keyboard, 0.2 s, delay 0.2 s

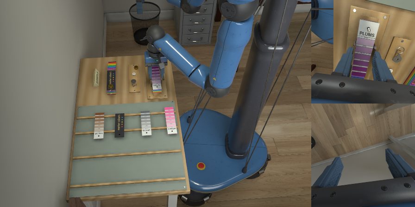R -89 1028 1543, 0 100 0, -6 0 -100, 94. L -8 1064 1062, 0 100 0, -100 0 -8, 43. Base. Camera 1121, -1 77 64, 100 1 0

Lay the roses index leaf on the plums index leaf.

L> d12 s44
